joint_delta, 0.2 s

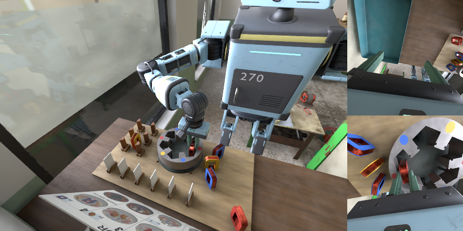R joints 85 50 -83 116 -103 89 65, 403 -225 952, -1 -1 -100, 0 -100 1, 19. L joints 116 45 -77 70 -88 115 -154, 530 371 1228, 0 0 -100, 0 -100 0, 110. Torso joints 498. Base. Camera 840 -101 1474, -71 -33 -63, -39 92 -5

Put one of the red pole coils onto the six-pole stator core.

R500492500500500502507491 L500501500501500500500500
